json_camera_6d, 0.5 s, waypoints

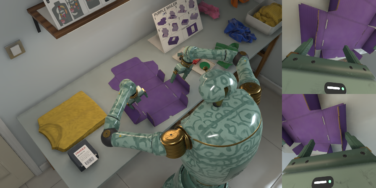R 235 -93 1737, -29 72 63, 77 -21 60, 100. L -11 45 1632, 28 39 88, 77 -64 4, 100. Base. Camera 1422, 0 -60 -80
{"right": {"position": [0.235, -0.093, 1.737], "rotation": [-0.562, -0.659, 0.500, 0.774, -0.206, 0.598], "gripper": 0.100}, "left": {"position": [-0.011, 0.045, 1.632], "rotation": [-0.573, -0.662, 0.483, 0.769, -0.638, 0.037], "gripper": 0.100}, "base": [0.000, 0.000, 0.000]}

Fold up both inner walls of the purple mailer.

{"right": {"position": [0.254, -0.106, 1.740], "rotation": [-0.561, -0.657, 0.503, 0.789, -0.242, 0.565], "gripper": 0.100}, "left": {"position": [-0.030, 0.052, 1.621], "rotation": [-0.573, -0.657, 0.490, 0.780, -0.620, 0.081], "gripper": 0.100}, "base": [0.000, 0.000, 0.000]}
